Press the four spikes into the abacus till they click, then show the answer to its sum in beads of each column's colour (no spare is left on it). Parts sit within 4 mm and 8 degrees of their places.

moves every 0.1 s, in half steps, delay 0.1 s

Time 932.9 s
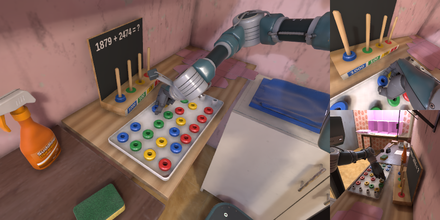C541 R501609384463593499498500600019t515523624i515571626m506543574r490540566l479540559e576543415

Ri500495500r501500500
Rt500501500i500498500m500500501
Rt501506498i501494498m500500498r499500498l500501499
Rt501510497i501490497m500500497r499500497l501500497
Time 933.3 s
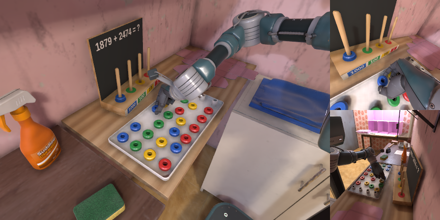C541 R501609384463593499498500600018t515523625i515570626m506543575r491540566l479539559e576543415

Rt501511498m500500497
R500496497i501490498m500500497r500500497l501501497
R500480497m500500497r500500497l501500497
R497460497m500500497
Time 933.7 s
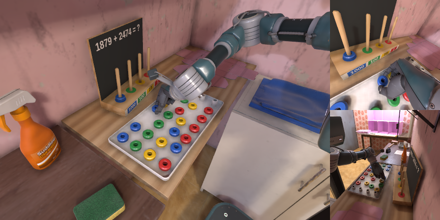C541 R501609384463593499498500600017t515524624i515569625m506543571r490540563l479539556e576543415

R486442502499502501500m500500497r500500497l500500498
R470434509499506501500
R451424515499508501500m500500497r500501497l500501498
R438418516500508500500
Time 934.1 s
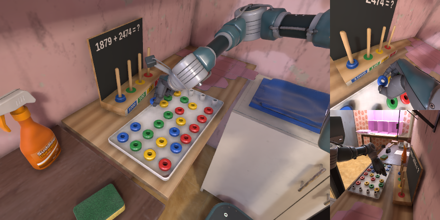C541 R498598386462592499499501600016t515524624i515569625m506543568r490540559l479540554e575538416

R433414518500510500500m500500497l500501498
R431412514500512500500
R434414511500514500500m500501498r500501499l500501499
R437418506503514500500e454466461
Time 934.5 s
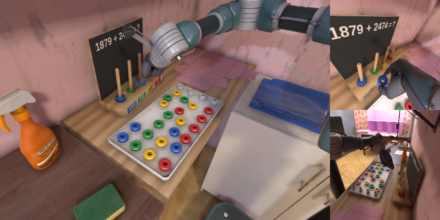C541 R485581389462593501507501600016t515524624i515569625m506543564r490541557l479541552e568529412

R449436503503512500500
R465456500501508499500m500501499r499501499
R482478501500504500500
hold
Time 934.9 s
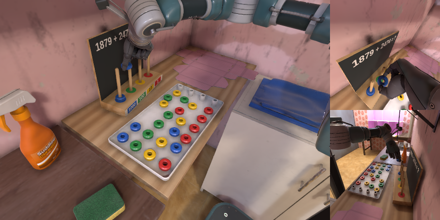C541 R474568391463593505515500599017t515524624i515569625m506545563r490542557l478541551e560523405

R501500499
hold
hold
hold
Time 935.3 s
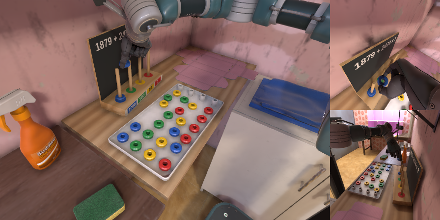C541 R474567391463593505515501599017t515524624i515569625m506545563r490542556l478541551e560522405

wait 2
R500498497
R496500496
R492500494
R489500494
R490500495
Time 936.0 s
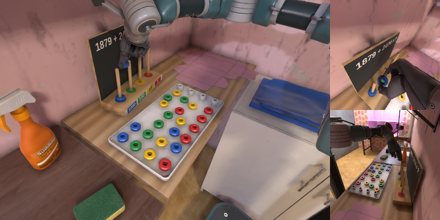C541 R473567391463593505515501599017t515524624i515569625m506545563r490542556l478541551e559522404

R490500495
R490500495
R489500494
R489502494
